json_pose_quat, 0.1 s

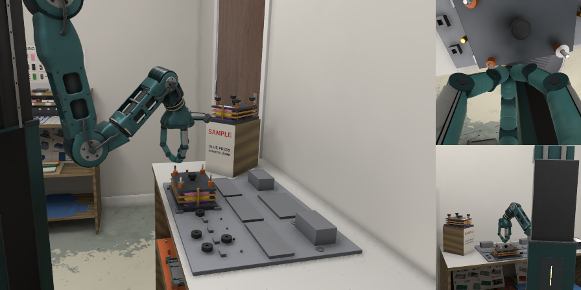R 283 255 136, 1 -1 -100, -29 -96 1, 4, tips 0 -9 153, 10 6 153, -9 5 153. Base. Camera 567 -718 425, -16 96 -24, 98 17 3
{"arm": {"position": [0.283, 0.255, 0.136], "rotation": [0.006, 0.989, -0.145, 0.008], "gripper": 0.004, "thumb": [0.000, -0.009, 0.153], "index": [0.010, 0.006, 0.153], "middle": [-0.009, 0.005, 0.153]}, "base": [0.000, 0.000, 0.000]}

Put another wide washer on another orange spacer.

{"arm": {"position": [0.268, 0.277, 0.126], "rotation": [0.001, 0.990, -0.140, 0.005], "gripper": 0.000, "thumb": [0.000, 0.000, 0.148], "index": [-0.003, -0.001, 0.146], "middle": [0.003, -0.002, 0.146]}}
